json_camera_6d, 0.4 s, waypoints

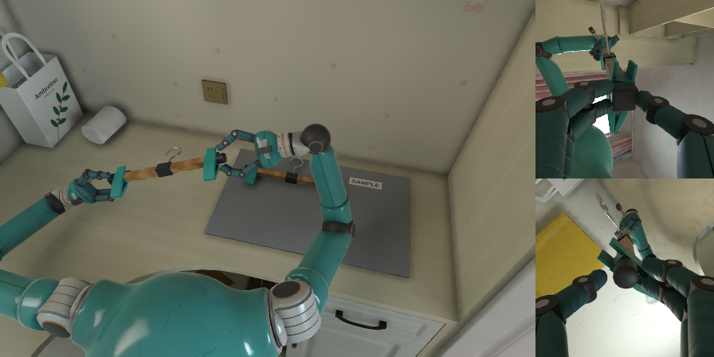R -109 -54 953, -95 17 25, 21 97 13, 35, tips 0 -27 145, 12 25 146, -12 25 146. L -434 5 1039, 87 -29 -39, -48 -62 -62, 21, tips 0 19 145, 12 -19 146, -12 -19 146. Base. Camera 987, -1 -67 -74
{"right": {"position": [-0.109, -0.054, 0.953], "rotation": [0.223, -0.172, 0.959, 0.207, 0.970, 0.126], "gripper": 0.035, "thumb": [0.000, -0.027, 0.145], "index": [0.012, 0.025, 0.146], "middle": [-0.012, 0.025, 0.146]}, "left": {"position": [-0.434, 0.005, 1.039], "rotation": [0.062, -0.727, 0.684, -0.484, -0.621, -0.616], "gripper": 0.021, "thumb": [0.000, 0.019, 0.145], "index": [0.012, -0.019, 0.146], "middle": [-0.012, -0.019, 0.146]}, "base": [0.000, 0.000, 0.000]}

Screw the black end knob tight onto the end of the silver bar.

{"right": {"position": [-0.110, -0.054, 0.954], "rotation": [0.206, -0.242, 0.948, 0.227, 0.954, 0.195], "gripper": 0.027, "thumb": [0.000, -0.023, 0.145], "index": [0.012, 0.021, 0.146], "middle": [-0.012, 0.020, 0.146]}, "left": {"position": [-0.433, 0.005, 1.038], "rotation": [0.062, -0.727, 0.684, -0.495, -0.617, -0.611], "gripper": 0.005, "thumb": [0.000, -0.007, 0.132], "index": [0.012, -0.001, 0.140], "middle": [-0.012, -0.001, 0.140]}, "base": [0.000, 0.000, 0.000]}
